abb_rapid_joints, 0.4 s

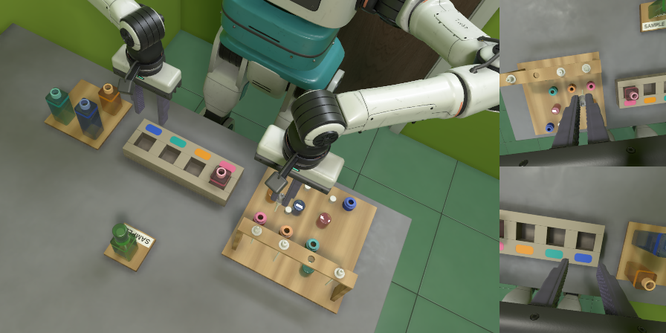R joints 85 36 -85 111 -93 93 -109, 414 -123 119, 1 1 -100, 6 -100 -1, 49. L joints 120 40 -113 91 -67 88 -130, 491 225 238, 0 0 -100, 6 -100 0, 11. Torso joints 378. Base. Camera 869 256 1008, -46 -13 -88, -49 86 13
T_ROB_R: MoveAbsJ [85.3,36.1,-85.2,110.5,-93.0,92.7,-109.3], vmax, fine, tool0;
T_ROB_R: g_MoveTo 48.5;
T_ROB_L: MoveAbsJ [120.4,40.2,-112.7,91.2,-67.5,87.8,-130.3], vmax, fine, tool0;
T_ROB_L: g_MoveTo 10.7;
Set_torso [377.6];
Set_base [0.0,0.0,0.0];

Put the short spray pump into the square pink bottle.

T_ROB_R: MoveAbsJ [84.6,53.4,-83.8,116.8,-92.0,93.1,-120.2], vmax, fine, tool0;
T_ROB_R: g_MoveTo 51.8;
T_ROB_L: MoveAbsJ [117.1,31.9,-110.9,98.1,-68.0,81.4,-116.0], vmax, fine, tool0;
T_ROB_L: g_MoveTo 8.3;
Set_base [-0.1,0.0,0.0];
